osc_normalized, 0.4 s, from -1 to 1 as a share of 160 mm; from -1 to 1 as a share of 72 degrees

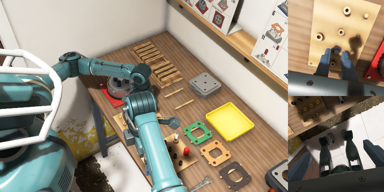R 349 -49 288, 0 0 -100, 0 -100 0, 110. L 456 277 53, 1 -1 -100, -23 97 -1, 22. Base. Camera 214 -482 1047, 21 63 -75, 95 -32 0

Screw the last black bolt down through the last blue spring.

[0.000, 0.000, 0.000, 0.000, 0.000, 0.000, -1.00, 0.002, 0.009, -0.086, 0.000, 0.000, 0.000, 1.00, 0.000, 0.000, 0.000]
